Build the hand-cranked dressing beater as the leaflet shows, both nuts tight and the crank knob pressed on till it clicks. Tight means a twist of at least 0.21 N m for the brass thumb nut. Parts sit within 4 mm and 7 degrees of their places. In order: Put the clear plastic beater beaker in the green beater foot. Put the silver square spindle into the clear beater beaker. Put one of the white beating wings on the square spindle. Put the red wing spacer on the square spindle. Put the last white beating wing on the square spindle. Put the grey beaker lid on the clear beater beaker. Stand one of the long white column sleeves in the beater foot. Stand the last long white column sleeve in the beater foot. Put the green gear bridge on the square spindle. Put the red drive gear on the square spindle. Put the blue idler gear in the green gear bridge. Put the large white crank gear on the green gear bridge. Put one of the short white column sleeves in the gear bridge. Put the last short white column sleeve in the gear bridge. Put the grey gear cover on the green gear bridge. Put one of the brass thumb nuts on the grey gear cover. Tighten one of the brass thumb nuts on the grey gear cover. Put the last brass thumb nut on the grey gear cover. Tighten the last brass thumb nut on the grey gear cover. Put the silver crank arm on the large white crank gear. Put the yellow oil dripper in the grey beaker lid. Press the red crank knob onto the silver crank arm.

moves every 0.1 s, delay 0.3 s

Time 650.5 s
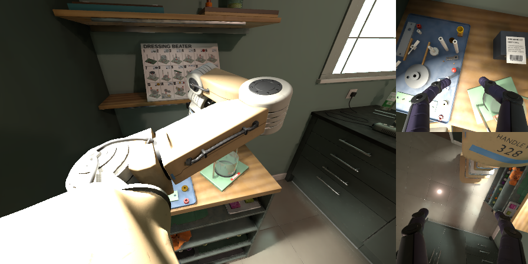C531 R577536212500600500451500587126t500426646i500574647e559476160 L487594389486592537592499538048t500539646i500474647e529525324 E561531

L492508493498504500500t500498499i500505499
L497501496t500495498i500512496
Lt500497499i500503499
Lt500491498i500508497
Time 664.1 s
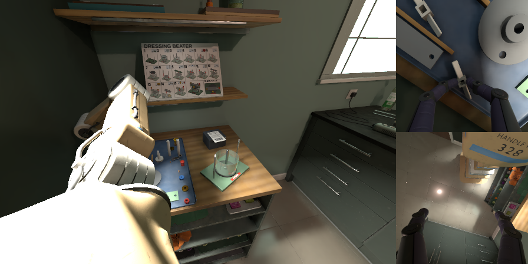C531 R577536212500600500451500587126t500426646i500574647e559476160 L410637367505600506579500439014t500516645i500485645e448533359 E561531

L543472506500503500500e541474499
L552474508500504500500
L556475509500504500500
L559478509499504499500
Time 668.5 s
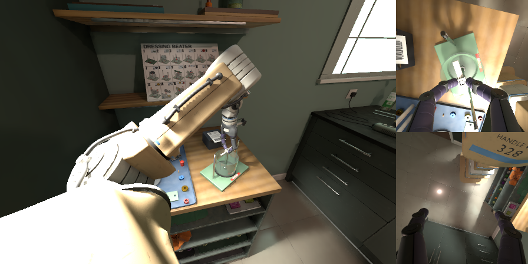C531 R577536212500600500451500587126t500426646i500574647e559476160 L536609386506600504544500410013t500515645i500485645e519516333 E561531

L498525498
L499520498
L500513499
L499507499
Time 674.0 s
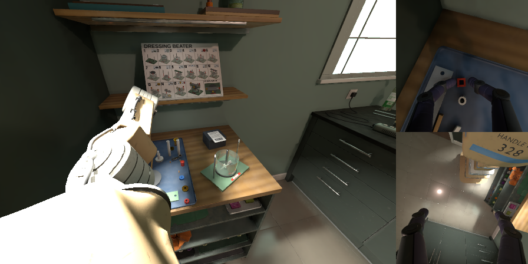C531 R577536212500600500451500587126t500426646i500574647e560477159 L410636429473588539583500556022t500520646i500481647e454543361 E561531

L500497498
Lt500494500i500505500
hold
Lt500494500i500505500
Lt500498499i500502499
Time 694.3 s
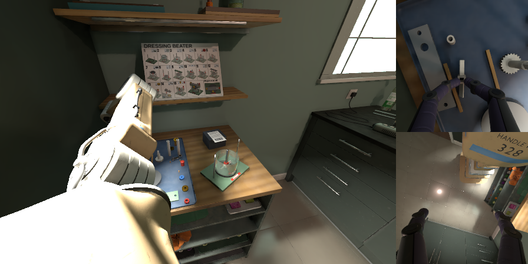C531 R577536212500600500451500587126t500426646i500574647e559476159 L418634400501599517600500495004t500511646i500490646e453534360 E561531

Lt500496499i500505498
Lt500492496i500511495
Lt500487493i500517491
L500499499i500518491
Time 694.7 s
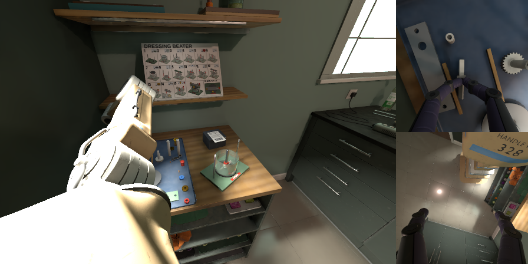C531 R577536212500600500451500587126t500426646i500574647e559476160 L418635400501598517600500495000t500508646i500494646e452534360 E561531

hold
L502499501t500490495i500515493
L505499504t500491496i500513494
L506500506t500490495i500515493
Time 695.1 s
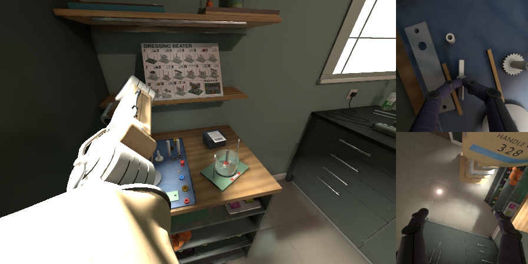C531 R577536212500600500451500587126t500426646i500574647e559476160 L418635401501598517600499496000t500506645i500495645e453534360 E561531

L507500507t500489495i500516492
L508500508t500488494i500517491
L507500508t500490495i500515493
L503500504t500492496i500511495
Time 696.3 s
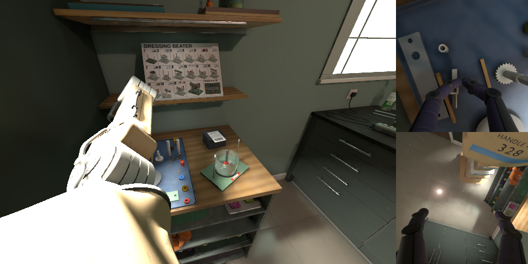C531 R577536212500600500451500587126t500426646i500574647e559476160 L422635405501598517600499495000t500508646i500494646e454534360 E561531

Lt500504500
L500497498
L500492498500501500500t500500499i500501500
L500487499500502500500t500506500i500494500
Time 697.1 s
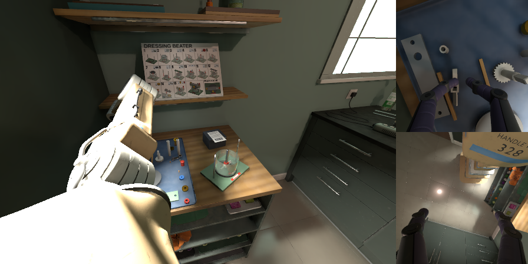C531 R577536212500600500451500587126t500426646i500574647e559476159 L422632405501598517600500493018t500518646i500484647e455532360 E561531

L499498499
hold
L499498497
L495496493499498500500
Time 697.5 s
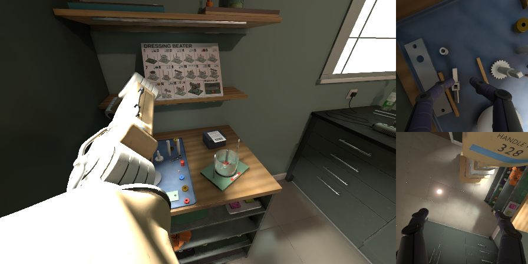C531 R577536212500600500451500587126t500426646i500574647e559476159 L422630405502598518599500489028t500523646i500478647e455532360 E561531

L491493490499497500500t500499500i500501500
L490493488500496500500t500496499i500507498
L491493489500496500500t500497500i500503500
L495495493t500496499i500507498
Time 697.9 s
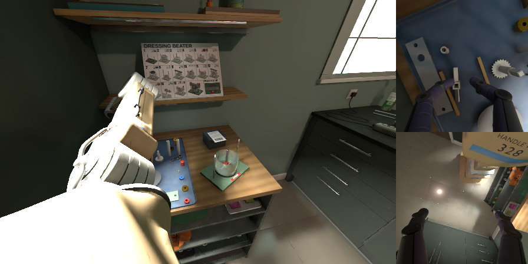C531 R577536212500600500451500587126t500426646i500574647e559476159 L420629404501599517600500491028t500523646i500478647e455531360 E561531

L498497497t500501500i500499500
Lt500500501i500499501
Lt500501501
L500499498t500496501i500503501
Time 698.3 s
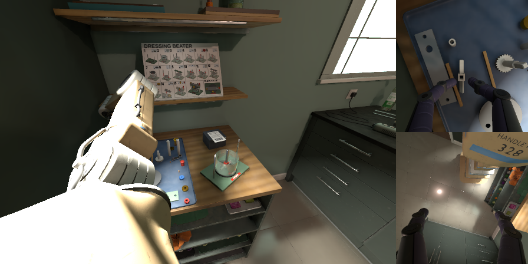C531 R577536212500600500451500587126t500426646i500574647e559476160 L418627401501599517600500495019t500519645i500483646e455530360 E561531

L500503498t500495500i500505500
L500507499t500494500i500506500
L499510499t500494500i500506500
L499510499t500494500i500506500
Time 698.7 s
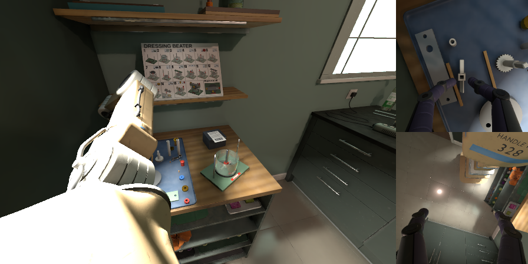C531 R577536212500600500451500587126t500426646i500574647e559476159 L418628400501599517600500495019t500518646i500483647e455531360 E561531

L500509498t500494500i500506500
L500508498t500494500i500506500
L500504499t500497499i500504499
Lt500495498i500506498
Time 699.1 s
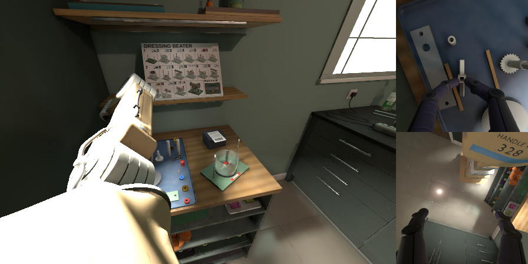C531 R577536212500600500451500587126t500426646i500574647e559476159 L417633401501599517600500495004t500510646i500489647e453533360 E561531

Lt500491495i500512494
Lt500487493i500519490
hold
hold
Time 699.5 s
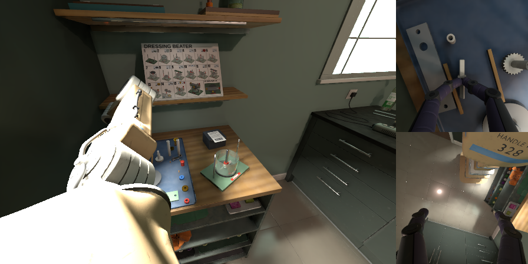C531 R577536212500600500451500587126t500426646i500574647e559476160 L418634401501599517600500495000t500507646i500494646e453534360 E561531

L499499498t500492496i500512495
Lt500495498i500507497
Lt500494498i500508497
Lt500492497i500510496
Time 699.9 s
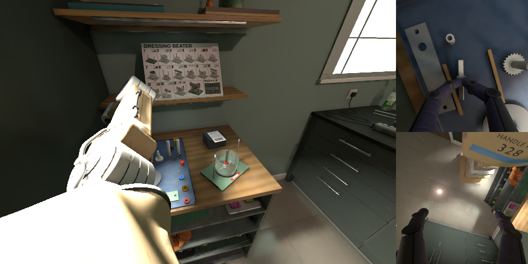C531 R577536212500600500451500587126t500426646i500574647e559476160 L417635401501599517600500495000t500506645i500495645e453534360 E561531

Lt500491496i500512495
Lt500490495i500514493
Lt500489494i500516492
Lt500487494i500517491
hold
L500500499
hold
L502500501t500488494
L504500504
L506500507
L508500508
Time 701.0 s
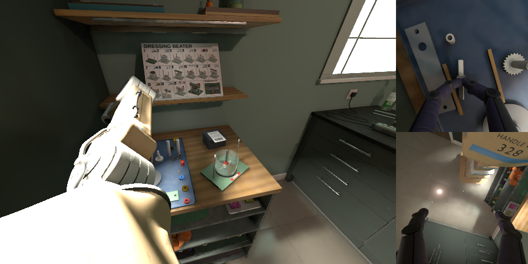C531 R577536213500600500451500587126t500426646i500574647e559476160 L418635401501599517600500495000t500506646i500495645e453534361 E561531

L508500508
L507500507t500489495i500515493
Lt500493497i500509497
L501498500i500511495
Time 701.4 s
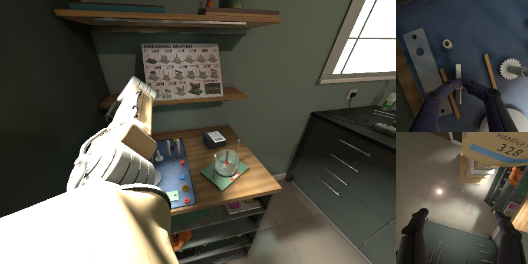C531 R577536213500600500451500587126t500426646i500574647e559476160 L420634404500599517600500495000t500506646i500495645e454534361 E561531

Lt500492496i500512494
Lt500491495i500514493
Lt500493497i500510496
Lt500498498i500505497
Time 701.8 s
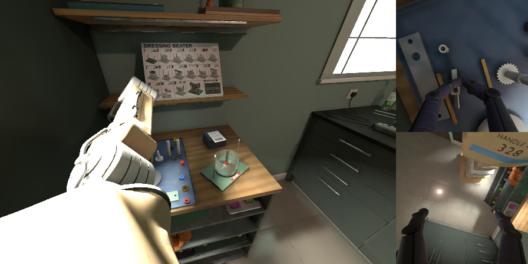C531 R577536212500600500451500587126t500426646i500574647e559476159 L422635405501599517600500495000t500506646i500494646e454535360 E561531

Lt500505500i500497500
Lt500509500i500491501
Li500491501
hold
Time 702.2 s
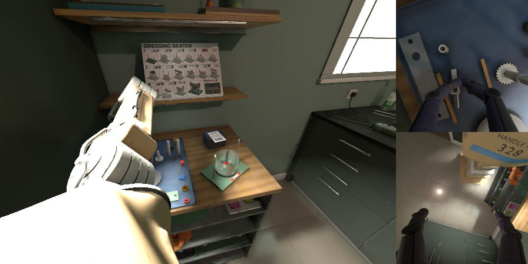C531 R577536212500600500451500587126t500426646i500574647e559476159 L422635405501599517600500495000t500508645i500494645e454535360 E561531

L500497499
L499493499
L499488499t500507500i500493500
L500487498501502499500t500508500i500492500
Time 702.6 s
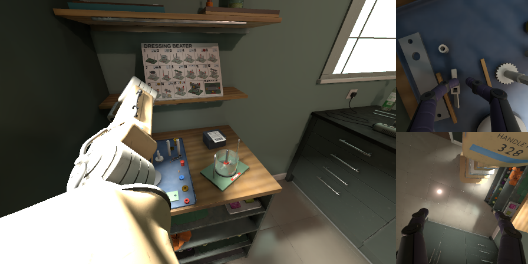C531 R577536212500600500451500587126t500426646i500574647e559476159 L422635405501599517600500495013t500515646i500486646e454534360 E561531

L500488498501504499500
L500492498
hold
hold
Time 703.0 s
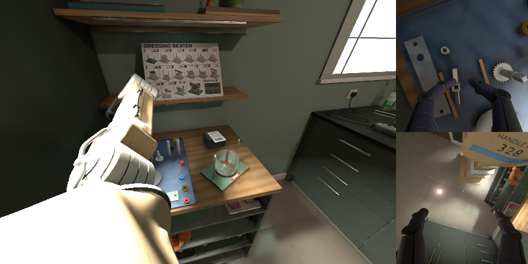C531 R577536212500600500451500587126t500426646i500574647e559476159 L422630405502598518600500492027t500523646i500479647e455532360 E561531

L496496494500499500500
L492494489500498501500t500496500i500503500
L491493488500498501500t500497499i500505498
L491493489500497500500t500497500i500503500
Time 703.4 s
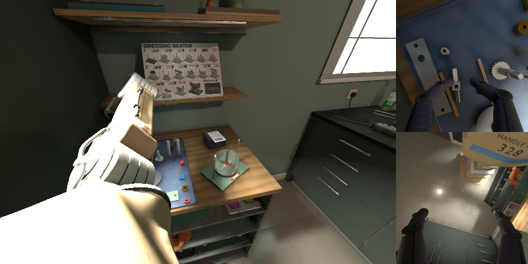C531 R577536212500600500451500587126t500426646i500574647e559476159 L421629404502598518600500492029t500523646i500477647e455532360 E561531

L495495493t500497499i500506498
L498498497t500499501i500500501
Lt500497499i500505498
Lt500501501i500499501
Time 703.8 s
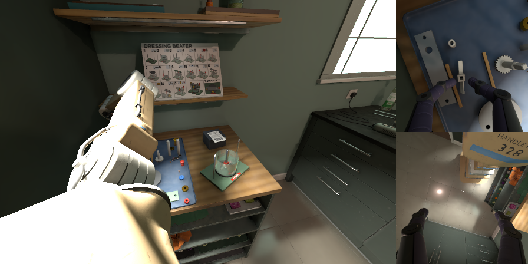C531 R577536212500600500451500587126t500426646i500574647e559476160 L418627401501598518600500495021t500519645i500482646e455530360 E561531

L500499498t500496501i500503501
L500503498t500497501
L500507499t500495500i500503501
L500509499t500494500i500505500
L499509499i500505500
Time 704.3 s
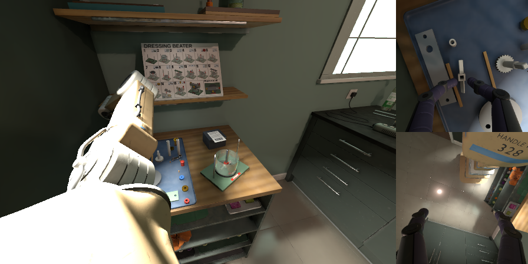C531 R577536212500600500451500587126t500426646i500574647e559476159 L418628401501598518600500495016t500517646i500484646e455531360 E561531

L499509498500500500500t500495500i500505500
L500508498t500495500i500505500
L500504499t500495500i500505500
Lt500496500i500505500
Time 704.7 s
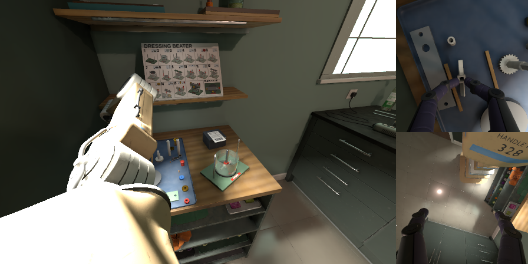C531 R577536212500600500451500587126t500426646i500574647e559476159 L418633401501598518600500495005t500511646i500489647e453533360 E561531

Lt500497498i500503499
Lt500492495i500509495
Lt500486493i500517491
Lt500485493i500518491
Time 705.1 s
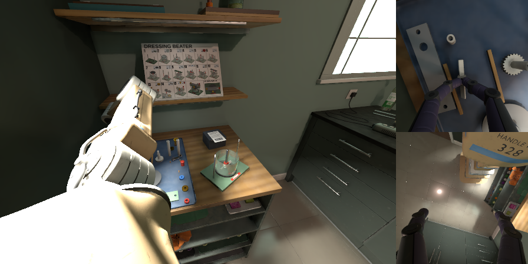C531 R577536212500600500451500587126t500426646i500574647e559476160 L417634401500598518600500495000t500507647i500493646e453534361 E561531

hold
L502499501
L504499504
L506499506
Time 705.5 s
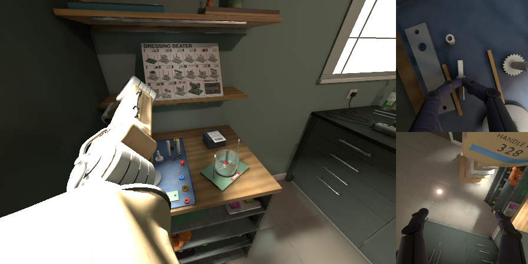C531 R577536212500600500451500587126t500426646i500574647e559476160 L418635401501598517600500495000t500505646i500494645e453534360 E561531

L507500507
L508500508
L507500507t500488495i500516493
L505500504t500492497i500510496
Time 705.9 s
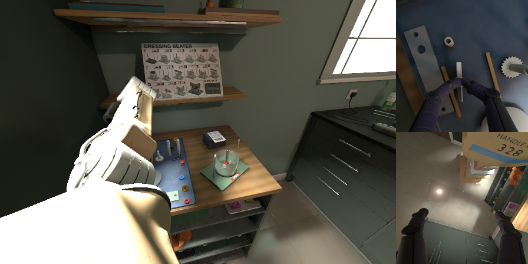C531 R577536213500600500451500587126t500426646i500574647e559476160 L419634403501598517600500495000t500505646i500494645e454534361 E561531

Lt500492496i500512495
Lt500491495i500513494
Lt500496498i500505498
Lt500498499i500504499
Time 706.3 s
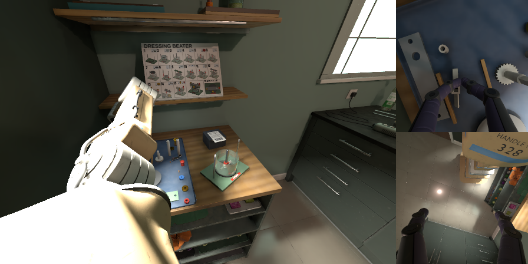C531 R577536212500600500451500587126t500426646i500574647e559476159 L422635405501599517600500495000t500505646i500494646e454535360 E561531

Lt500501499i500501499
Lt500506500i500496500
Lt500509500i500492501
Li500492501
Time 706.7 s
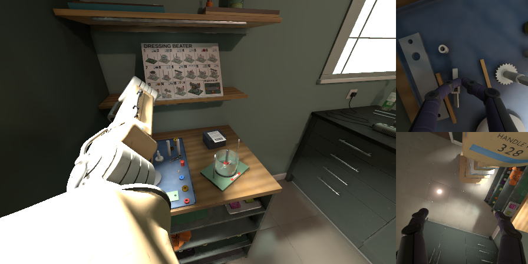C531 R577536212500600500451500587126t500426646i500574647e559476160 L422635405501598517600500495000t500506646i500493646e454535361 E561531

hold
Lt500501500i500498500
L500493499
L499488499t500505500i500495500
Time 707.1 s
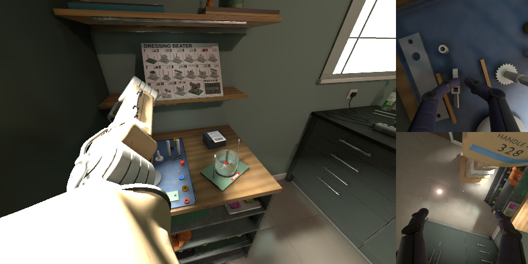C531 R577536212500600500451500587126t500426646i500574647e559476159 L422635405501598517600500495012t500515646i500486647e454535361 E561531

L500487498500499500500t500508500i500492500
L500488498500497500500
hold
hold
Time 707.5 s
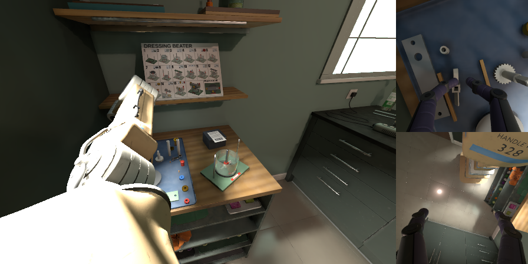C531 R577536212500600500451500587126t500426646i500574647e559476159 L422632405501598518600500495018t500518646i500483647e455533360 E561531

hold
hold
L496495494500501500500
L492492489500502500500t500499500i500501500
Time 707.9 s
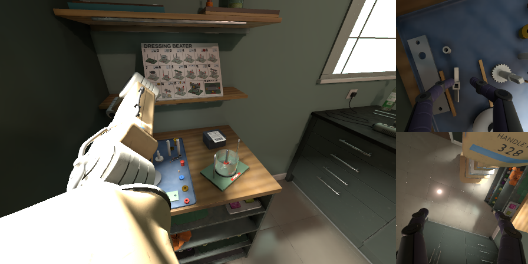C531 R577536212500600500451500587126t500426646i500574647e559476159 L422630405500598517600500498029t500523646i500477647e456532360 E561531

L492492488t500496499i500507498
L493493490500501500500t500496500i500504500
L495495494t500495499i500508498
Lt500501500i500499500
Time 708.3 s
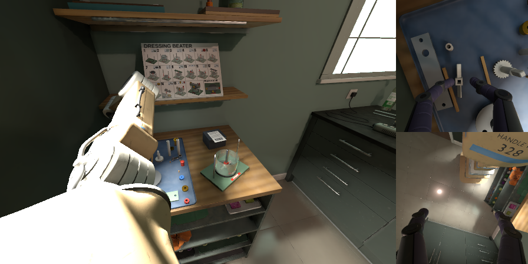C531 R577536212500600500451500587126t500426646i500574647e559476159 L419628402501598517600500496026t500522646i500479647e456531360 E561531

Lt500501500
Li500497501
L500499498t500496501i500503501
L499503498t500496500
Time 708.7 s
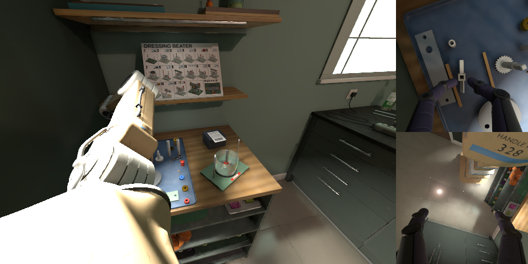C531 R577536212500600500451500587126t500426646i500574647e559476160 L418627401501598517600500495021t500520646i500482646e456530360 E561531

L499508498t500495500i500505500
L500510498500501499500t500495500i500506500
L500509499t500495500i500505500
L500509499t500495500i500505500
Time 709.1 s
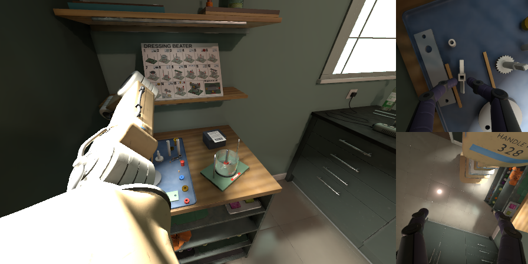C531 R577536212500600500451500587126t500426646i500574647e559476160 L418629401501599517600500495015t500516646i500485647e455531360 E561531

L500508498t500495500i500506500
L500504498t500495500i500506500
Lt500495500i500505500
Lt500497499i500504499
